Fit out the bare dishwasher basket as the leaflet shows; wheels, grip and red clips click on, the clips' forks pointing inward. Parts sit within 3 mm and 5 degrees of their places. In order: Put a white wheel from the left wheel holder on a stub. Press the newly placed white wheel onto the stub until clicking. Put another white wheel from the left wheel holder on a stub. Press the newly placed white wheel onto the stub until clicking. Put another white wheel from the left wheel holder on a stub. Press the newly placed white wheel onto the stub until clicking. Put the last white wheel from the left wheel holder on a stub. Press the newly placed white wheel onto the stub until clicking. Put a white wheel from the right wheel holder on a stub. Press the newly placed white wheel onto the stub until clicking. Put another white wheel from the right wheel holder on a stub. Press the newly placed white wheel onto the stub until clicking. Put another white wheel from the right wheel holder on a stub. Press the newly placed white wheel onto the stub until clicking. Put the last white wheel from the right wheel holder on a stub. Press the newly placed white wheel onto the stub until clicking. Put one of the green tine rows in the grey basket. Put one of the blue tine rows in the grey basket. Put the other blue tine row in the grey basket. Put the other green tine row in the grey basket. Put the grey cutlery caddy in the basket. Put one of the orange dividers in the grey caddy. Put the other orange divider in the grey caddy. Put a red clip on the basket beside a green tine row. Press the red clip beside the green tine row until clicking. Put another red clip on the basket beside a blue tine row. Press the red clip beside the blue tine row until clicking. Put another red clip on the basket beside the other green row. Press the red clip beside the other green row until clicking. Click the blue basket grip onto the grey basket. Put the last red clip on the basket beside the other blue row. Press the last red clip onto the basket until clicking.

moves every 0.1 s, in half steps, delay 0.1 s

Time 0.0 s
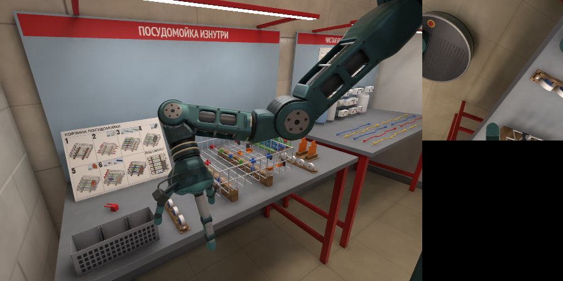C520 R489580352500600500452500588148t500416653i573542653m427542653e546525369

hold
B504500504
B515500514
B530501529
R496502505 B544502543
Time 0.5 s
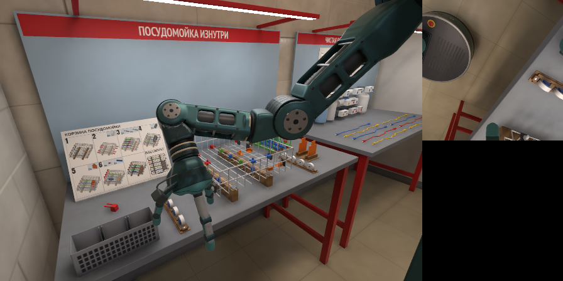C520 R487580351500600501449499586148t500416653i573542653m427542653e543525372

B554503552
B560503555
R496502502 B561503556
B558503554
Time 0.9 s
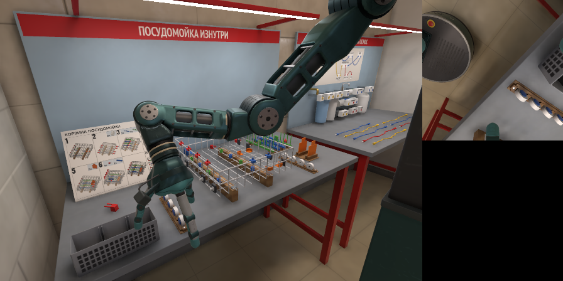C520 R474580353500600500436500577148t500416653i573542653m427542653e528525380

B549502548
B538502537
B524501523
B511501510
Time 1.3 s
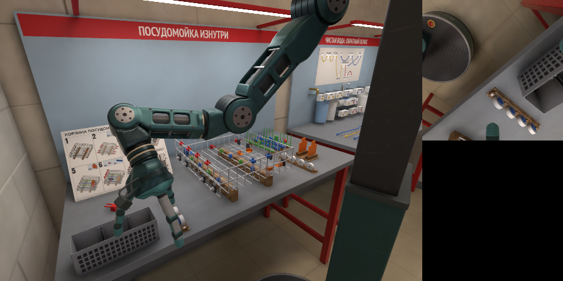C520 R466580351500600500427500568148t500416653i573542653m427542653e516525384

R506496498 B503500509
R506496498 B504501523
B509501540
R497502499 B513501554
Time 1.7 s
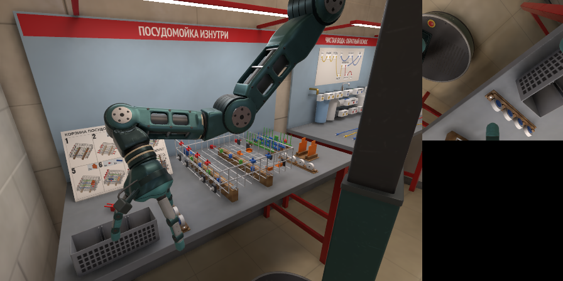C520 R469580344500600500423500564148t500416653i573542653m427542653e515525382

R494504501 B516501563
B518502570
B519502572
B518502571
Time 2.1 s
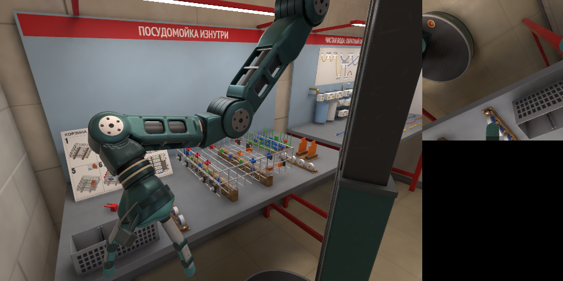C520 R473580326500600500412500547148t500416653i573542653m427542653e512525372

B516501565
B514501559
B512501548
B509501535
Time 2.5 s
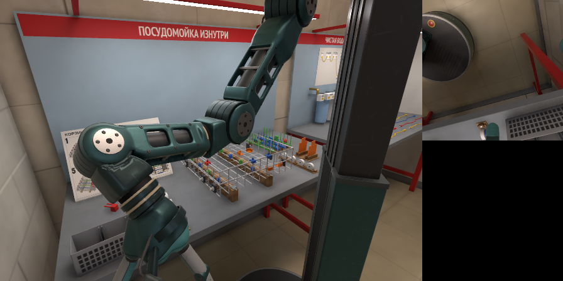C520 R482580312500600500405500531148t500416653i573542653m427542653e512525364

B504501519
hold
R500498502
hold
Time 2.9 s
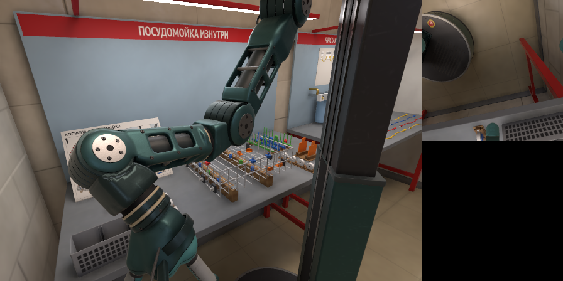C520 R483580309500600500404500528148t500416653i573542653m427542653e512525362

hold
hold
R486502514500512500500t500503500i498499500m502499500 B500500500
R473504526500526500500t500508500i493496500m507496500
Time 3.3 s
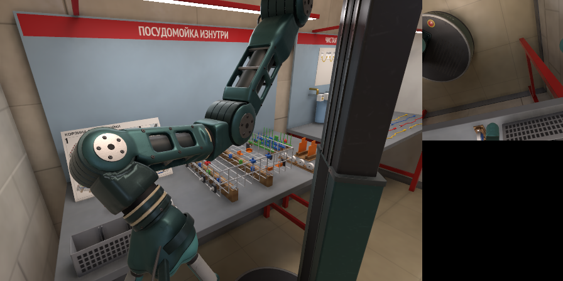C520 R482580310500600500405500531148t500416653i572542653m428542653e511525363

R467504537500536500500t500512500i490494500m510494500
R465504539500538500500t500510500i490494500m510494500
R464504542500538500500t500508500i491495500m509495500
R461504540500538500500t500505500i491495500m509495500
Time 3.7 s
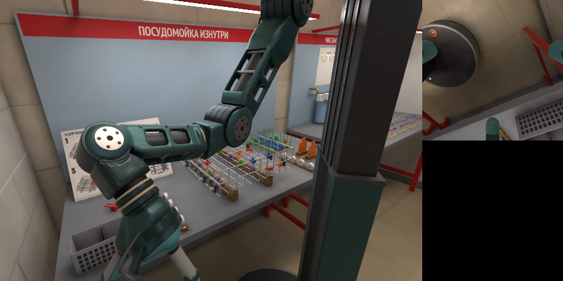C520 R475581318500600500416500555124t500429653i561535653m439535653e511529370

R461504540500538500500t500505500i491495500m509495500
R463504540502538500500t500506500i491495500m509495500
R466504541502538500500t500507500i491495500m509495500
R464504542500538502500t500508500i490494500m510494500
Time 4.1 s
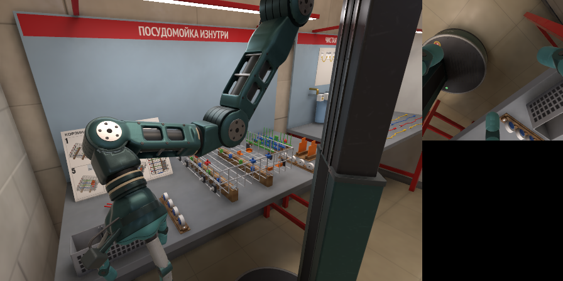C520 R467582327501600501435500576103t500437653i550529653m450529653e510531376

R464504542500538502500t500508500i490494500m510494500
R464502542500538500500t500508500i490494500m510494500
R464504542500538500500t500508500i490494500m510494500
R464504542500538502500t500508500i489494500m511494500
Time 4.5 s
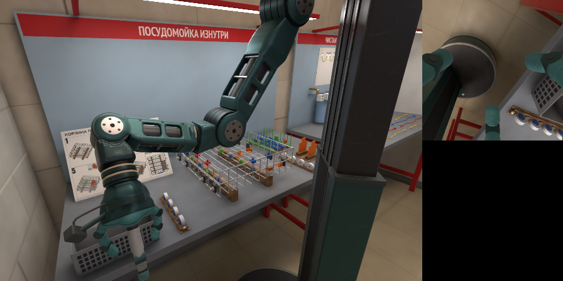C520 R459583336501600500458500591079t500446653i539522653m461522653e509533382

R464504542500538502500t500509500i489494500m511494500
R466502541500538500500t500512500i489494500m511494500
R466502541500538500500t500512500i489493500m511493500
R466502543500540500500t500513500i489494500m511494500
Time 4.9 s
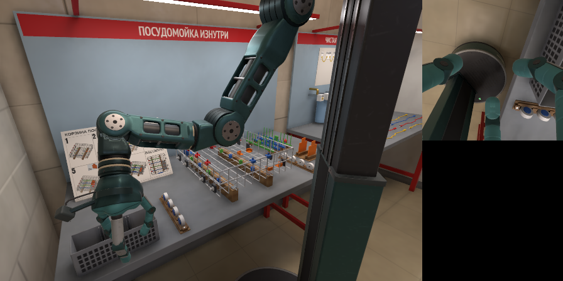C520 R452583344501600500485500599051t500459653i526515653m474515653e509534387

R464504544500538502500t500513499i494497499m506497499
R464504542500538502500t500513499i496497499m504497499
R466502541500538500500t500504500i497498499m503498499
R466502543500540500500t500510496i484491493m516491493
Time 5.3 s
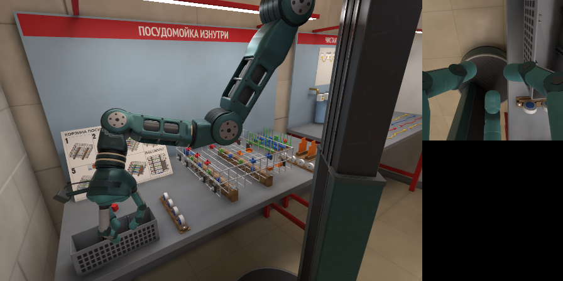C520 R444584353501600500514500599031t500474652i519511652m481511652e509535391

R466502543500538502500t500501500i499500500m501500500
R466502541500536502500t500504500
R471502537500534500500t500500502
R476502530500528500500i502501501m498501501
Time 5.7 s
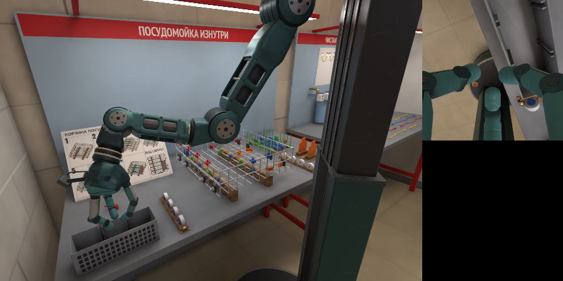C520 R437584362501600499540500592025t500477652i517510652m483510652e508535394

R486500516500516502500t500514493i481489489m519489489
Rt500501500i501501500m499501500
R502500500
Ri511506505m489506505
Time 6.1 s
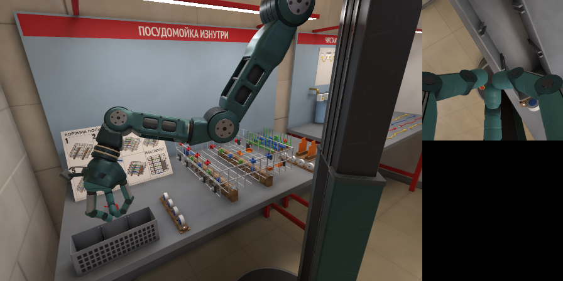C520 R436584364500600499546501589016t500481651i513508650m487508650e508535394

hold
Ri502501501m498501501
R500504500
R499526496
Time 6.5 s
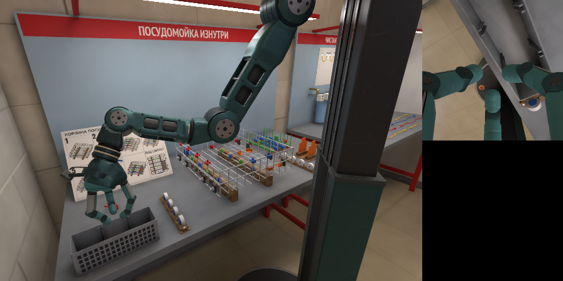C520 R436585364500600500546501589026t500478652i518511652m482511652e508535394

R499550494
R499560496502502498500
R498554498
R498548498
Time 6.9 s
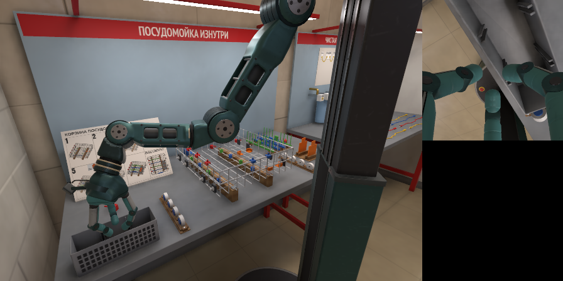C520 R436596363501600500547499588026t500478652i518511652m482511652e508534394

R500542500
R500534500
R500526502
hold
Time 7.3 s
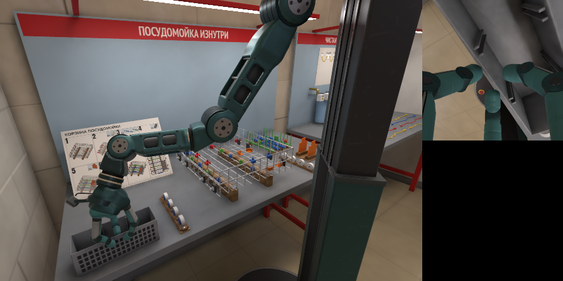C520 R436603363501600500547499588026t500478652i518511652m482511652e507534393

R500504500
hold
Rt500502500i498499500m502499500
Rt500504500i496498500m504498500
Rt500504500
Rt500504500i496498500m504498500
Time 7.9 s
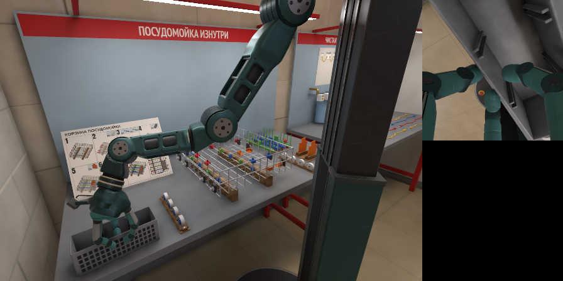C520 R435604363501600500547500588021t500481652i516509652m484509652e507534393

Rt500504500i496498500m504498500
Rt500504500i496498500m504498500
Rt500504500i496498500m504498500
Rt500504500i496498500m504498500
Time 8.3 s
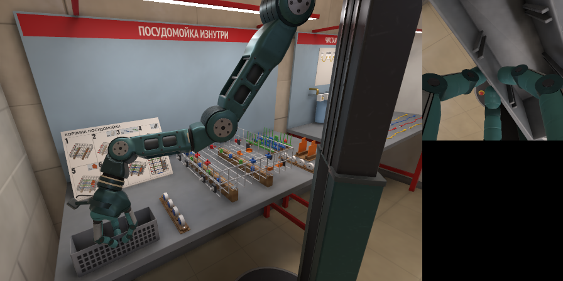C520 R436604363501600500547499588012t500486652i512507652m488507652e507534393

Rt500507497i491495495m510495495
Rt500520488i475486481m525485481
Rt500526482i468481471m532482471
R500494500t500521486i470483475m527484477
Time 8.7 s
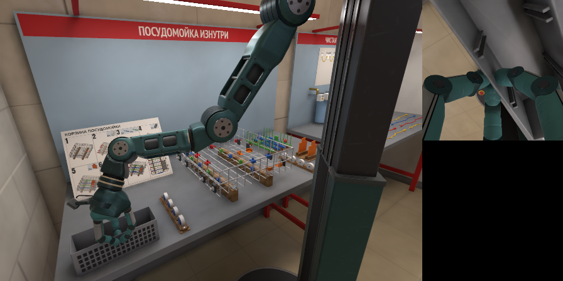C520 R436604363501600500547499588000t500493650i509505651m494503650e507534393

R500486500i470483475m526485477
R500476500i470482474m527485477
R500466500t500520486i469482473m527484475
R500464500m528484475
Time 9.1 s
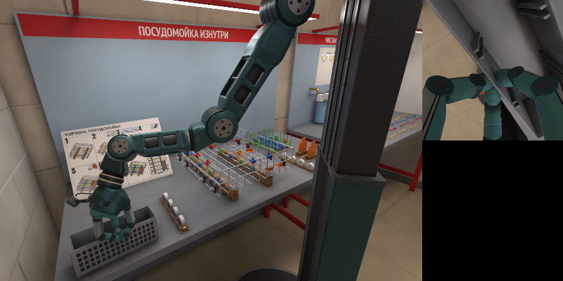C520 R436601363501600500547500588000t500494649i509505651m494503650e507534394

R500466500t500521485i468481471m528484474
R500478500t500524482i465480466m531482469
Rt500526480i462478462m534480465
R500498500
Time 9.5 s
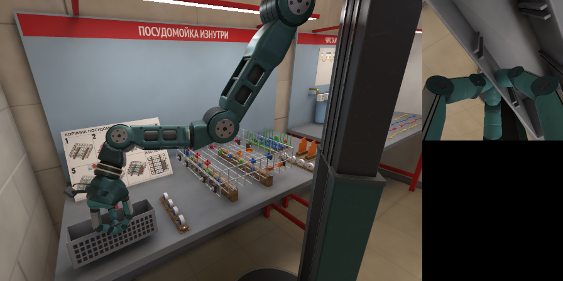C520 R436595363501600500547500588000t500494649i509505651m494503650e508535394

Rt500526479i462478461m534480464
R496500499
R480508491506502501500t500526480
R463514483510504503500t500526479i462478460m535480463
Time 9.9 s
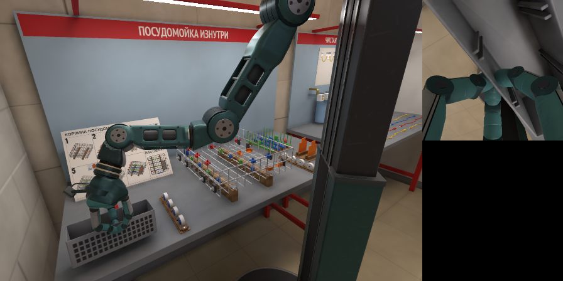C520 R435596363501600500547499588000t500494648i509505651m494503649e506533393

R457516480512504502500t500527479i461478459m535480462
R463516481510504503500
R478508489
hold
